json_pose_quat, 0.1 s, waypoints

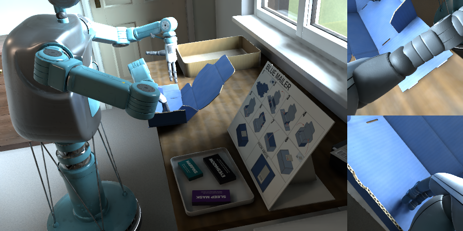R 372 -39 781, -36 -4 -93, 92 13 -36, 65, tips 15 9 125, 22 89 125, 4 88 125. L 486 342 824, -3 41 -91, -5 91 42, 96, tips 122 -2 32, 27 -144 97, 5 -150 107. Base. Camera 415 -1221 1457, 3 86 -50, 99 -10 -10
{"right": {"position": [0.372, -0.039, 0.781], "rotation": [0.126, -0.646, -0.740, 0.136], "gripper": 0.065, "thumb": [0.015, 0.009, 0.125], "index": [0.022, 0.089, 0.125], "middle": [0.004, 0.088, 0.125]}, "left": {"position": [0.486, 0.342, 0.824], "rotation": [0.010, 0.029, -0.977, -0.213], "gripper": 0.096, "thumb": [0.122, -0.002, 0.032], "index": [0.027, -0.144, 0.097], "middle": [0.005, -0.150, 0.107]}, "base": [0.000, 0.000, 0.000]}

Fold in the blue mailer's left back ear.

{"right": {"position": [0.365, -0.042, 0.771], "rotation": [0.138, -0.643, -0.737, 0.158], "gripper": 0.064, "index": [0.021, 0.088, 0.125]}, "left": {"position": [0.531, 0.364, 0.815], "rotation": [0.010, 0.038, -0.976, -0.215], "thumb": [0.122, -0.001, 0.031], "index": [0.028, -0.144, 0.096], "middle": [0.004, -0.151, 0.105]}}
